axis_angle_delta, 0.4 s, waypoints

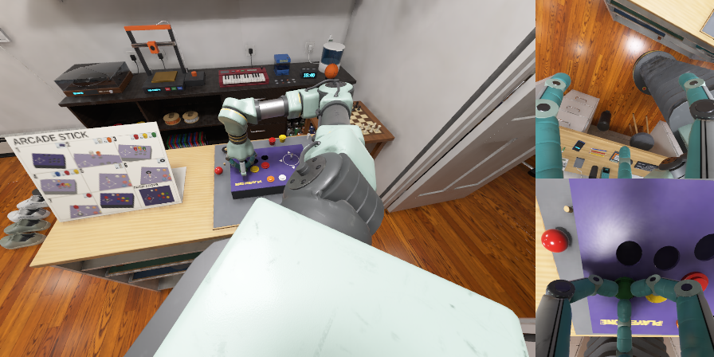R 355 -432 78, 0 0 -100, -99 -14 0, 18, tips 0 -18 133, 15 8 133, -14 8 133. L 403 206 472, 0 0 -100, 0 -100 0, 142, tips 0 82 147, 71 -41 147, -71 -41 147. Base. Head -62 52. Camera 60 -69 605, 28 -55 -79, -89 -46 0

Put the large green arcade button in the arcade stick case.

right position: 0.0 0.0 0.2; rotation: -0.41 -0.90 -0.17 0.1; gripper: 2.0; thumb: 0.0 -0.2 0.0; index: 0.2 0.1 0.0; middle: -0.1 0.1 0.0
left position: -0.1 0.0 0.0; rotation: -0.67 -0.74 -0.09 0.1
base: 0.0 0.0 0.0
head: 0.1 0.0
